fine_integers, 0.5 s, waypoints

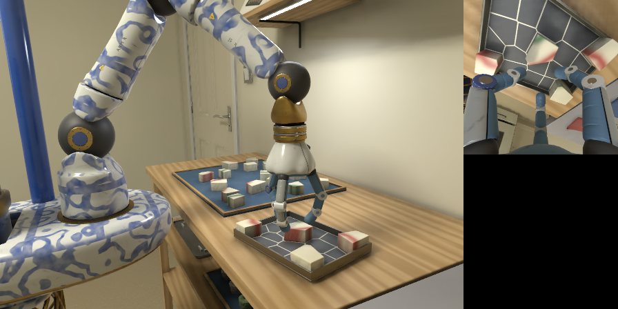R 396 -270 66, 0 -1 -100, 12 -99 1, 51, tips 0 -34 146, 29 16 147, -29 17 147. Base. Camera 61 -760 310, 40 90 -19, 91 -41 -4
39552,-27037,6608,31224,1927,-8,5069,0,-3378,14630,2862,1641,14676,-2888,1652,14660,0,0,0

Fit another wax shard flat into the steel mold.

44682,-7575,7165,30579,7281,7,5073,0,-3388,14628,2870,1657,14670,-2895,1668,14654,5,-1,-1
